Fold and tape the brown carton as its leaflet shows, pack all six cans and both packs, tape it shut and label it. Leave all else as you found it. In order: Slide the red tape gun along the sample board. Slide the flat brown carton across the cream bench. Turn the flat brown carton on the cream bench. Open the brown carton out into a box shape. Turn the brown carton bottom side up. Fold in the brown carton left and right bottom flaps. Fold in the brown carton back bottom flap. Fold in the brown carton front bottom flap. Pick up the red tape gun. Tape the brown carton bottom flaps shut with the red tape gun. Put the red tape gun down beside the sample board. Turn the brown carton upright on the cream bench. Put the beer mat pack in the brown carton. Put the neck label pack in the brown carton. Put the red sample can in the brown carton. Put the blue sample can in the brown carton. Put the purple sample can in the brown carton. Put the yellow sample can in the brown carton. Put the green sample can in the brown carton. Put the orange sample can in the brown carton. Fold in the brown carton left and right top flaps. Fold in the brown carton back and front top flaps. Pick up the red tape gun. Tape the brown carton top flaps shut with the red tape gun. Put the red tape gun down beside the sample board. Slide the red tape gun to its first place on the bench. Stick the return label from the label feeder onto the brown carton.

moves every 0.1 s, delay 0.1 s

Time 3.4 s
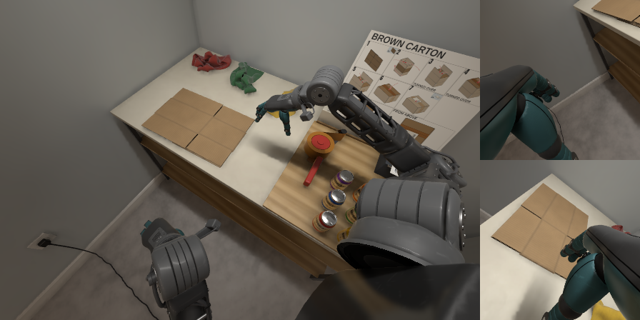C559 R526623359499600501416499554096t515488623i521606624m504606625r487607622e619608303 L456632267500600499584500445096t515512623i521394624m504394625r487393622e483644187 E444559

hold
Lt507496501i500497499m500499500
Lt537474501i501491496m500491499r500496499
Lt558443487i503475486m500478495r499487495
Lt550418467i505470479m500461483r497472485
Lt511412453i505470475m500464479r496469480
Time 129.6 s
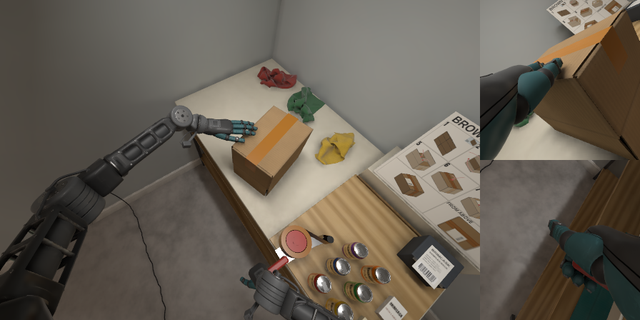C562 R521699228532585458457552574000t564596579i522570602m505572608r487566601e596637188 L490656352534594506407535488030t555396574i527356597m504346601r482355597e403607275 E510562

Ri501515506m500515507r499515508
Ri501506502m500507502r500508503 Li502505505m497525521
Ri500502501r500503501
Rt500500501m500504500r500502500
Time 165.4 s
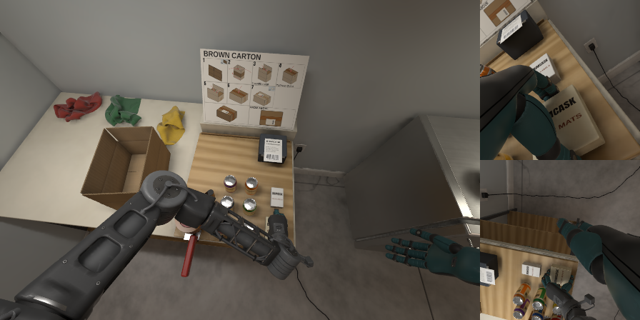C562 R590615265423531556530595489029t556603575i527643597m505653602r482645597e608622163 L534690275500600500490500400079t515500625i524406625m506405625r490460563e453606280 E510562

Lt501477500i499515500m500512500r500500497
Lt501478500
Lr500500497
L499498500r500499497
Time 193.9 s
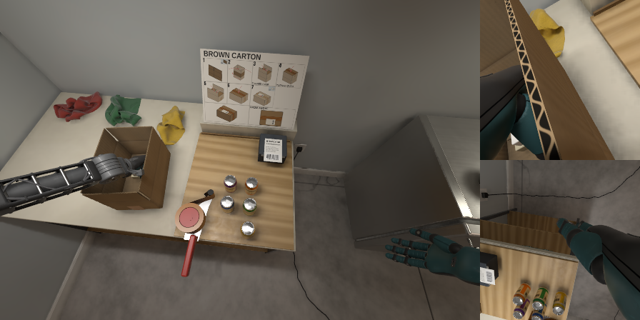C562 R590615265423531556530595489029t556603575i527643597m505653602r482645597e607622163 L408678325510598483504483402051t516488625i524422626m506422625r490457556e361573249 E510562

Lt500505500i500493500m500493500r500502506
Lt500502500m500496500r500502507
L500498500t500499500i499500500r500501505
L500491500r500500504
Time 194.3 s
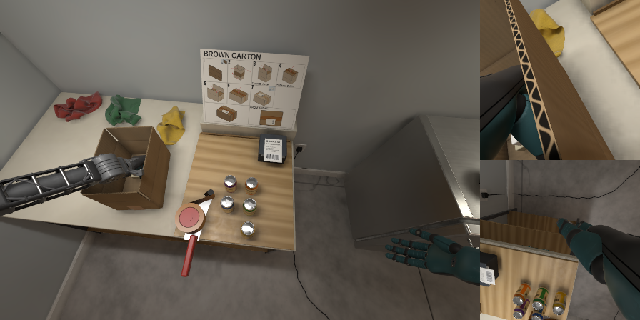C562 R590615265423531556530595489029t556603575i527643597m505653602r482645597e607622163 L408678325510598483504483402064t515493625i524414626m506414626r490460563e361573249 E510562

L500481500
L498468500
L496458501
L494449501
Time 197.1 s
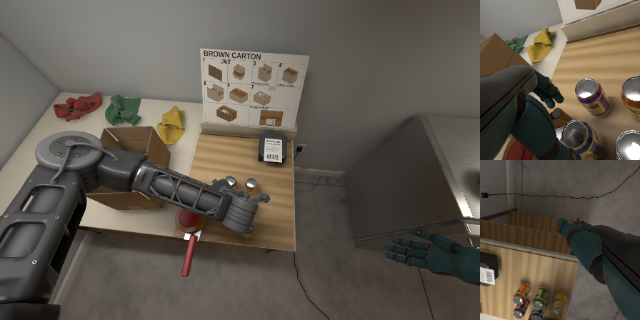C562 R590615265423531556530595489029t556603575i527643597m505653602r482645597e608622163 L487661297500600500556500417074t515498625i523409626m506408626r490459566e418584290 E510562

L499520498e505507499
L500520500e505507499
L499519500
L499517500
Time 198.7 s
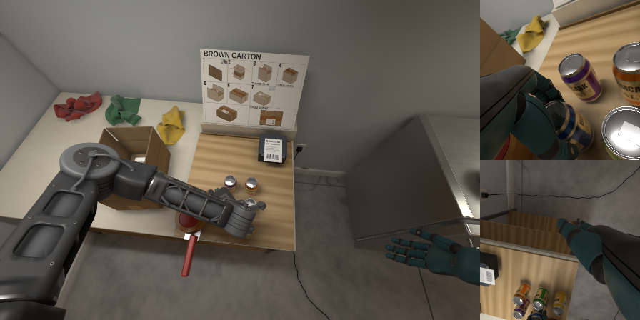C562 R590615265423531556530595489029t556603575i527643597m505653602r482645597e608622163 L487677296500600500556500417048t515486625i524422626m506422626r490459566e420591288 E510562

L500500500t500498499i500502499m500503499
Lt501491498i499507499m500508498r500500498
Lt501482497i499511498m500512497r500500497
Lt502480496
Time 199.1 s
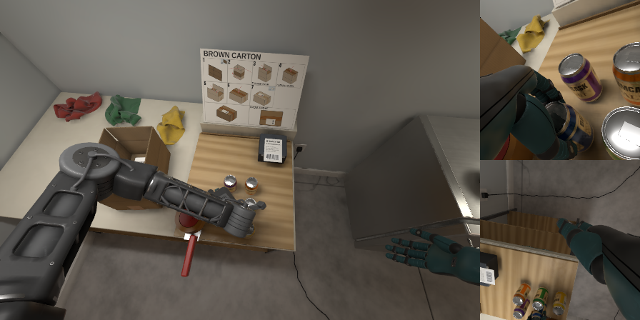C562 R590615265423531556530595489029t556603575i527643597m505653602r482645597e608622163 L487677296500600500556500417047t515486624i523423625m506423625r490459565e420591289 E510562

Lt502477496i499512498m500512497r500500497
Lr500500497
hold
Lr500499497
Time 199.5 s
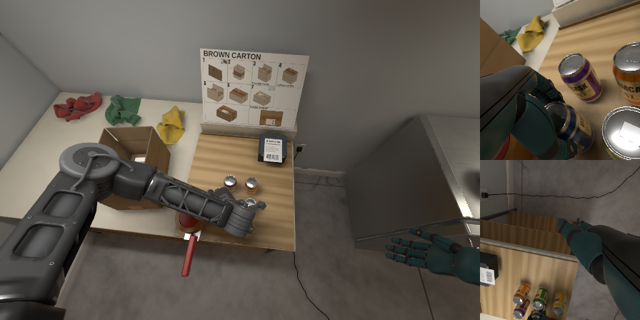C562 R590615265423531556530595489029t556603575i527643597m505653602r482645597e608622163 L487677296500600500556500417046t515485624i524424625m506424625r490459561e420591289 E510562

hold
L499497500
L495484502r500499497
L490469506e484480503
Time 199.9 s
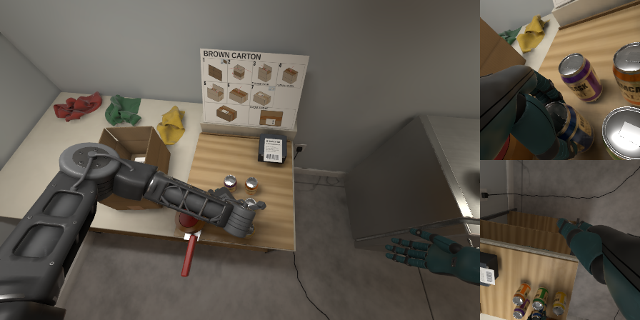C562 R590615265423531556530595489029t556603575i527643597m505653602r482645597e608622163 L487676296500600500556500417046t515485624i524424625m506424625r490458558e419590289 E510562

L481457511500502499500e471468502
L472451515500504499500
L463451519500507499500
L457455521499509499500
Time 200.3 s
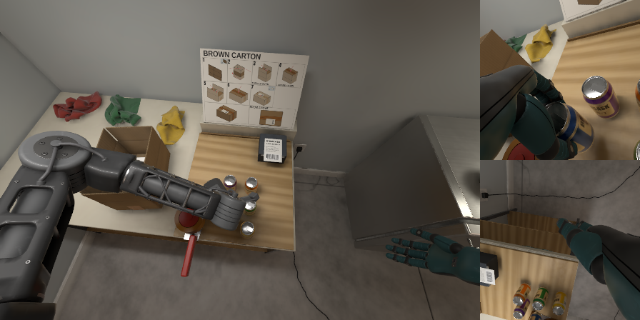C562 R590614265423531556530595489029t556603575i527643597m505653602r482645597e608622163 L476656302502600500551499414046t515485624i524424625m506424625r490458556e403576287 E510562

L453460523499510498500e435468469
L451462525499511498500e436472461
L450465526500512497500e438477451
L449466526500513497500
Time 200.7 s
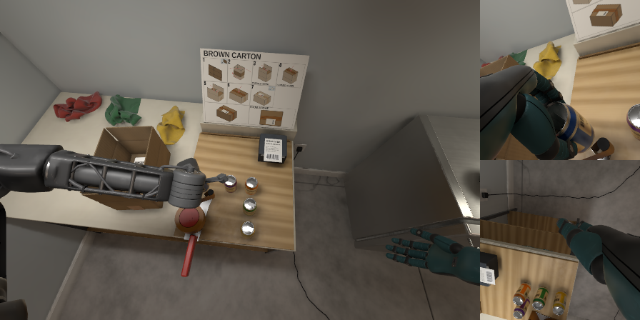C562 R590615265423531556530595489029t556603575i527643597m505653602r482645597e608622163 L459642310504600499539497408046t515485624i524424625m506424625r490458556e378565271 E510562

L448469525500513497500
L447470526500512498500
L445474527500512498500
L444477527500511498500
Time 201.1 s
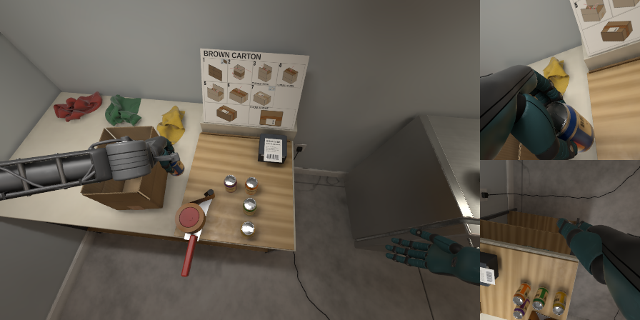C562 R590615265423531556530595489029t556603575i527643597m505653602r482645597e608622163 L438630320508600497523496403046t515485624i524424625m506424625r490458556e361564248 E510562

L442481527500510498500
L442484527500509498500
L445492526500507499500
L451500524500505499500
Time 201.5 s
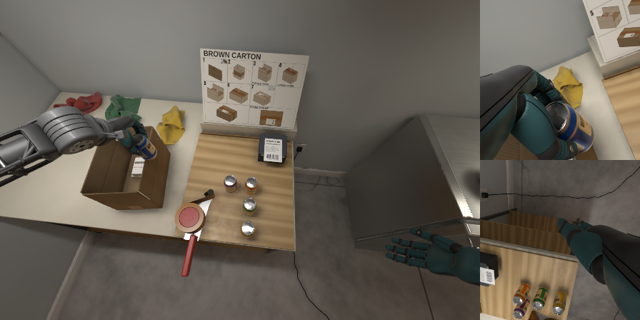C562 R590615265423531556530595489029t556603575i527643597m505653602r482645597e608622163 L414622331511599496509495401046t515485624i524424625m506424625r490458556e355566235 E510562

L465516519499503498500
L479529516499501497500
L494541512499500497500
L502547509499500497500
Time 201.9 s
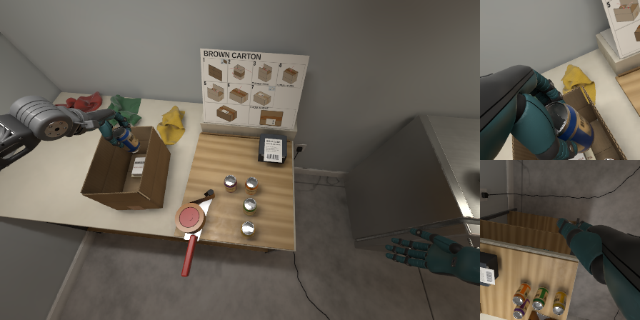C562 R590615265423531556530595489029t556603575i527643597m505653602r482645597e608622163 L402633339514599494505493400046t515485624i524424625m506424625r490458556e356567237 E510562

L505549506499500497500e507501520
L505548505499500498500e507502520
L505542503e508502519
L505538501
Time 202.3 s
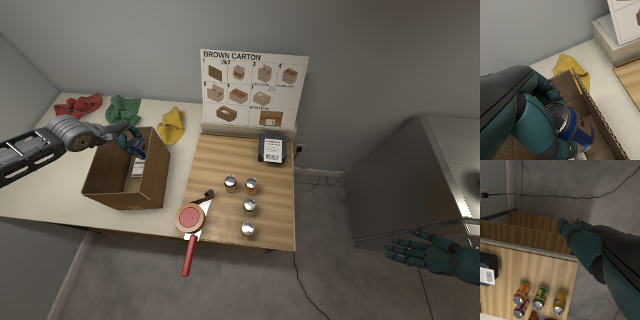C562 R590615265423531556530595489029t556603575i527643597m505653602r482645597e608622163 L404650341517598492504491401046t515485624i524424625m506424625r490458556e359568245 E510562

L504532500
L502530500
L501526501
L501524500
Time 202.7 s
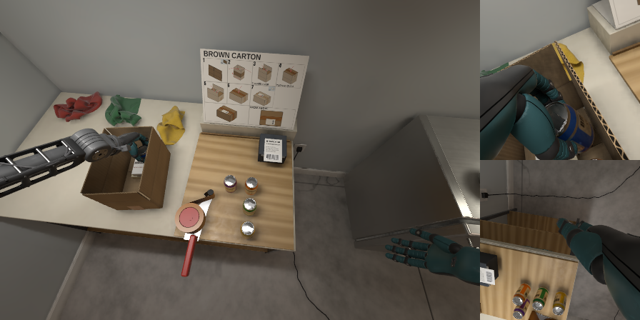C562 R590615265423531556530595489029t556603575i527643597m505653602r482645597e608622163 L405665341517598492505491401046t515485624i524424625m506424625r490458556e362570251 E510562

L501522500
L501519500
L500516501
L500514500
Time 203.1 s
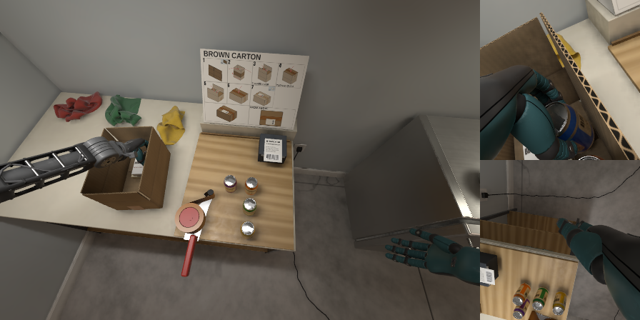C562 R590615265423531556530595489029t556603575i527643597m505653602r482645597e608622163 L406673341517598492505491400046t515485624i524424625m506424625r490458556e364573254 E510562

L500512500
L500509500e504500507
Le503499505
hold
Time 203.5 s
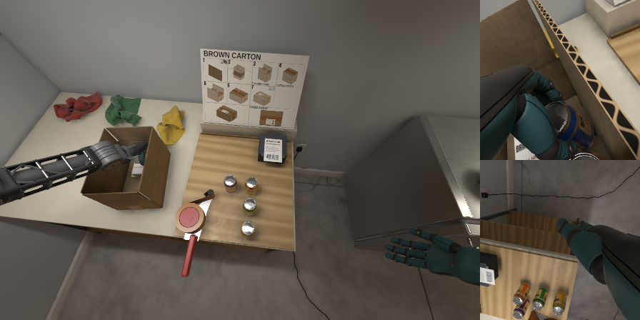C562 R590615265423531556530595489029t556603575i527643597m505653602r482645597e608622163 L406677341517598492505491400046t515485624i524424625m506424625r490458556e365573256 E510562

L500500499
hold
hold
L500500500t501483498i499509499m500508499r500499500
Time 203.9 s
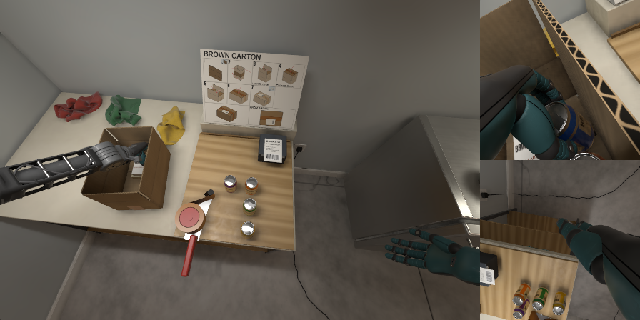C562 R590615265423531556530595489029t556603575i527643597m505653602r482645597e607622162 L406677341517598492505491400046t515485624i524424625m506424625r490458556e365574256 E510562

Lt500494500i500503500m500503500r500499500
Lt500501500i500499500m500499500r500501500
Lt500503500i500497500m500497500r500501500
Lt500505500i500495500m500495500
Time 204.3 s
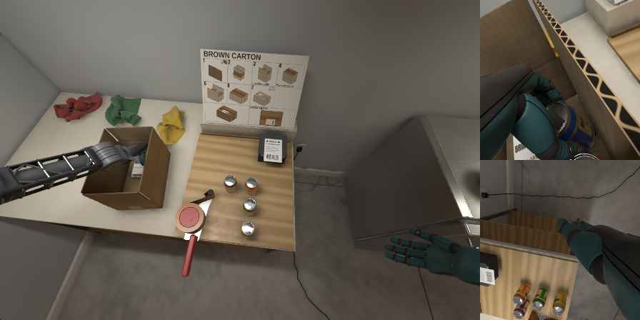C562 R590615265423531556530595489029t556603575i527643597m505653602r482645597e607622162 L406678341517598492505491400049t515487625i524423626m507423626r490458556e365574256 E510562

Lt500507500i500491500m500491500r500501504
Lt500507500i500493500m500493500r500501505
Li500496500r500500507
L500499500r500501506
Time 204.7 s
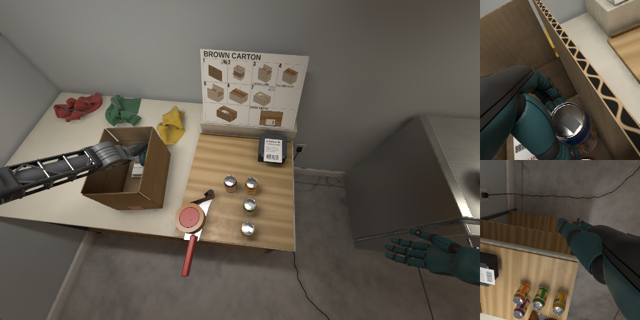C562 R590615265423531556530595489029t556603575i527643597m505653602r482645597e607622162 L406677341517598492505491400063t515493625i524415626m507415626r490459560e365574256 E510562

L500491500
L499481500t500501499r500501503
L498468499t500500499
L496459497t500498500
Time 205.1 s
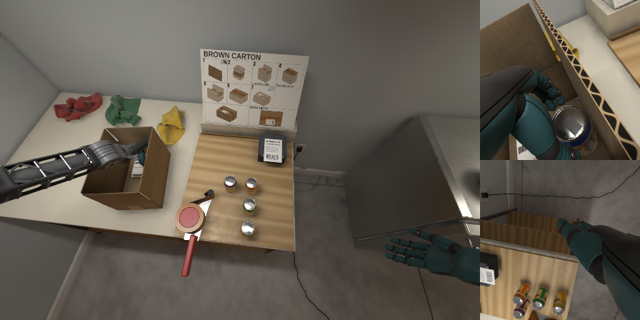C562 R590615265423531556530595489029t556603575i527643597m505653602r482645597e607622162 L405672341517598492505491400065t515494624i524414626m507414626r490460566e363572253 E510562

L495449495
L496444493t500504501i500494500m500494500
L505443492500499500500
L518448491500497501500t500504500
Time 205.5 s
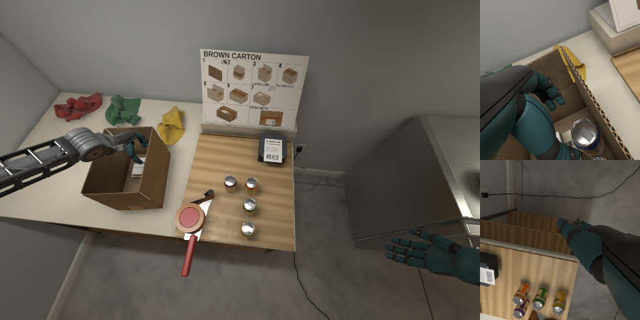C562 R590615265423531556530595489029t556603575i527643597m505653602r482645597e607622162 L405649338517598493505492400072t515497625i524410626m507410626r490460566e358568242 E510562

L537460489500496502500
L552473488500495503500
Re501500500 L562488486501495504500e513492528
L566498485501495504500e519490538
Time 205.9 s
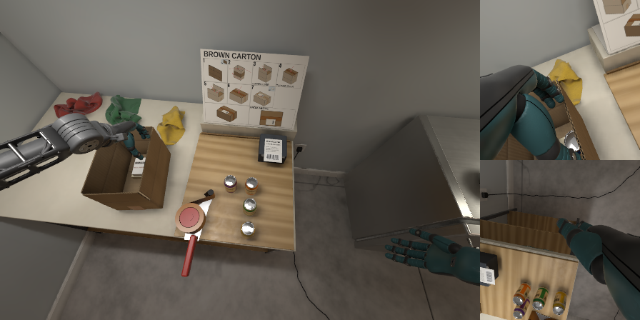C562 R590615265423531556530595489029t556603575i527643597m505653602r482645597e608622163 L420637334514599494511493401074t515498625i524409626m507408626r490460566e359566246 E510562

L566505484501495504500
L566511483501495503500
L566515483501495503500
L566517484501494503500e549500553
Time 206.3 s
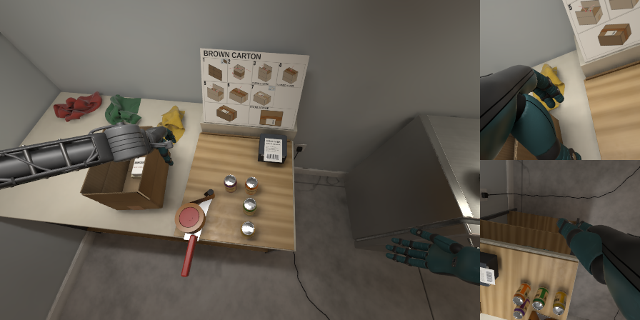C562 R590614265423531556530595489029t556603575i527643597m505653602r482645597e608622163 L446639328509600497519495402074t515498625i524409626m507408626r490460566e372564265 E510562

L565519484501494504500
L563522484501495504500
L560527484500495503500e564518538
L556530485501495503500e565518531
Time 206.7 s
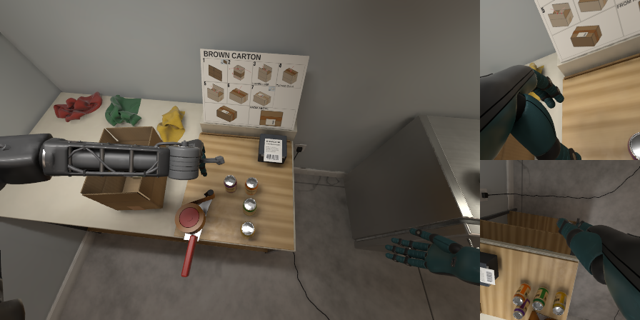C562 R590615265423531556530595489029t556603575i527643597m505653602r482645597e608622163 L475649321504600499528498404074t515498625i524409626m507408626r490460566e396568284 E510562

L545532489501495503500
L533530491501496503500
L517519495
hold
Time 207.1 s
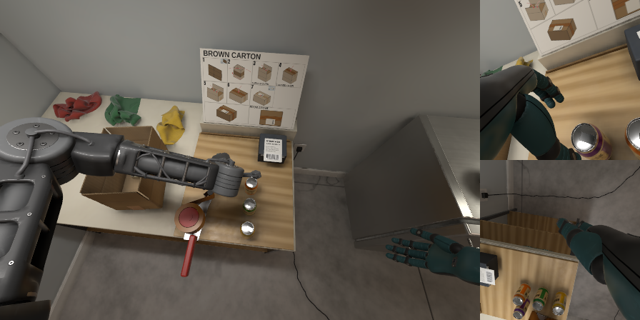C562 R590614265423531556530595489029t556603575i527643597m505653602r482645597e608622163 L489659318500600500533500406074t515498625i524409626m507408626r490460566e414575291 E510562

hold
hold
hold
hold
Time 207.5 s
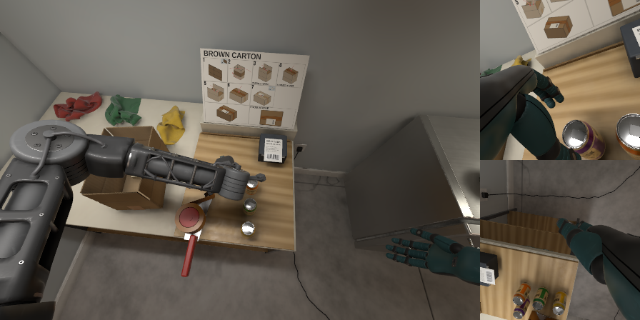C562 R590614265423531556530595489029t556603575i527643597m505653602r482645597e608622163 L489660317500600500533500406074t515498625i524409626m507408626r490460566e414575291 E510562

L500506500
L500512499
L500518498
L500520498
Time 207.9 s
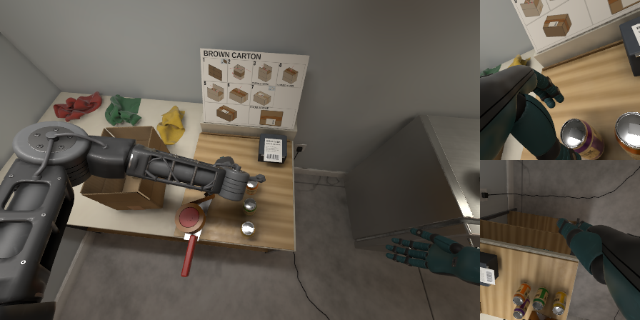C562 R590614265423531556530595489029t556603575i527643597m505653602r482645597e608622163 L489663317500600500533500406074t515498625i524409626m507408626r490460566e415578290 E510562

L499520498e504510499
L500519499e506506500
L500517500
L500516500
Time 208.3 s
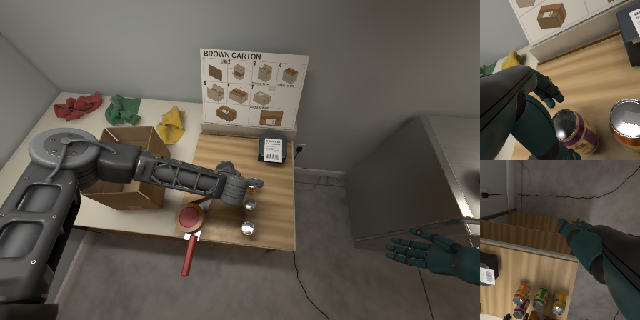C562 R590615265423531556530595489029t556603575i527643597m505653602r482645597e608622163 L489672317500600500533500406074t515498625i524409626m507408626r490460566e417582290 E510562

L500514499
L500511500
L500506500
hold
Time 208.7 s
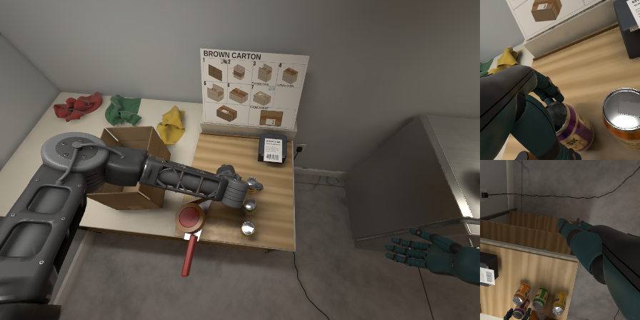C562 R590615265423531556530595489029t556603575i527643597m505653602r482645597e608622163 L489676317500600500533500406074t515498625i524409626m507408626r490460566e418584290 E510562

hold
Lt500495500i500505500m500506500
Lt500489500i500511500m500512500
Lt500489500i500511500m500512500
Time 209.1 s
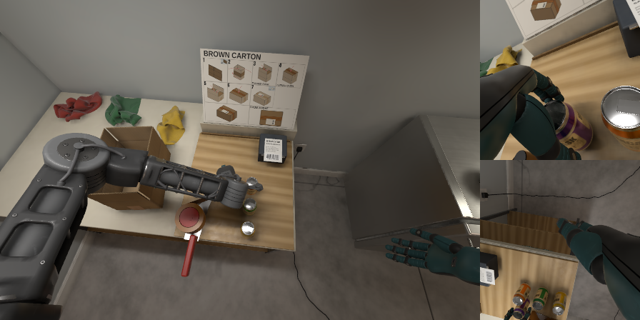C562 R590615265423531556530595489029t556603575i527643597m505653602r482645597e608622163 L489677317500600500533500406064t515493625i524414626m507414626r490460566e418584290 E510562

Lt500490500i500511500m500512500
Lt500490500i500505500m500501500
Li500506500
Lt500498500i499503500m500504499
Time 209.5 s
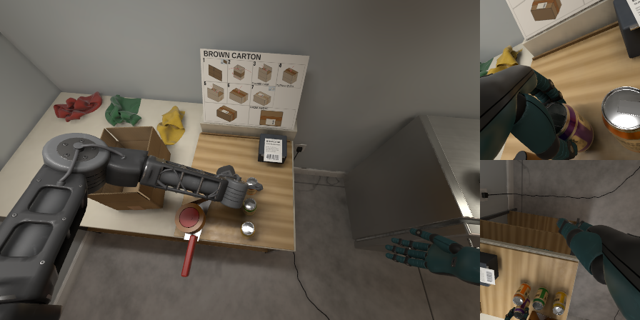C562 R590615265423531556530595489029t556603575i527643597m505653602r482645597e608622163 L489676317500600500533500406048t515484625i524421626m507419626r490460566e418584290 E510562

Lt501492499i499508499m499511498r500500498
Lt502483497i498512498m499513497r500500497
Lt502479496i499511498
Lt502476495i499513498m500511497r500500497
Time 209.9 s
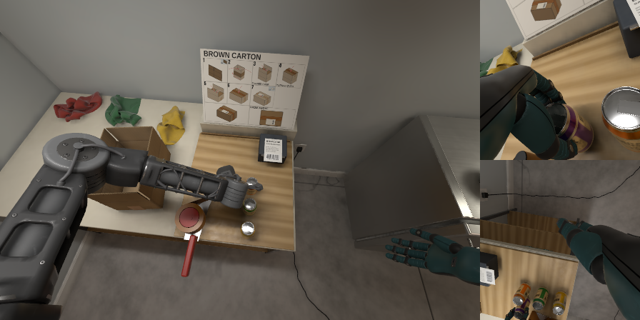C562 R590615265423531556530595489029t556603575i527643597m505653602r482645597e608622163 L489676317500600500533500406046t515485625i524424626m506424625r490460563e418584290 E510562

Lt501477495r500500497
hold
Lm500512497r500500497
hold
L499498500r500499497
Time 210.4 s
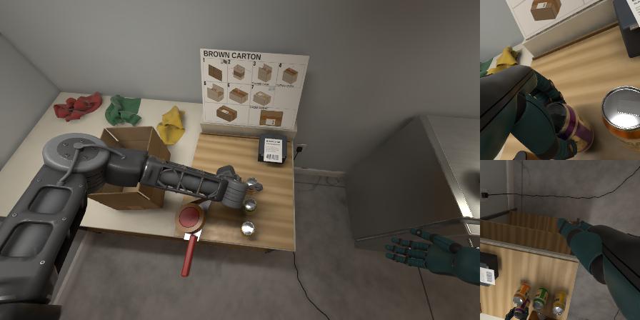C562 R590615265423531556530595489029t556603575i527643597m505653602r482645597e608622163 L489677317500600500533500406045t515484624i524424626m506424625r490460560e418584290 E510562

L495485500
L488469501
L478455503500501500500r500499498e471469498
L468449503499502501500
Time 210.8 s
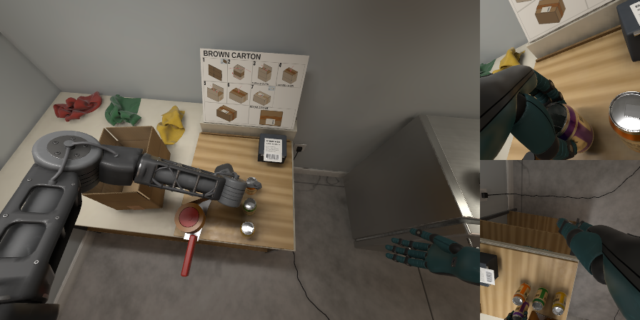C562 R590615265423531556530595489029t556603575i527643597m505653602r482645597e608622163 L485666317500600500533500405045t515485624i524424626m506424625r490459557e411578289 E510562

L460448503498503501500
L454452503497504501500
L450457503497505502500e445472471
L447460503498505502500e445476464
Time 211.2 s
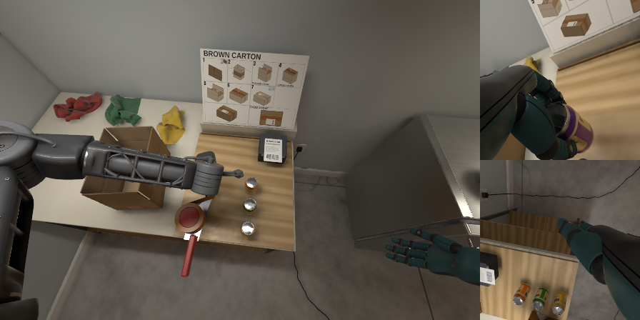C562 R590615265423531556530595489029t556603575i527643597m505653602r482645597e608622162 L467647318498600497527498404045t515485624i524424626m506424625r490458556e390565281 E510562

L445463503498506502500e448482458
L444465503497506502500e449489452
L442466504497506502500
L441470504497506502500
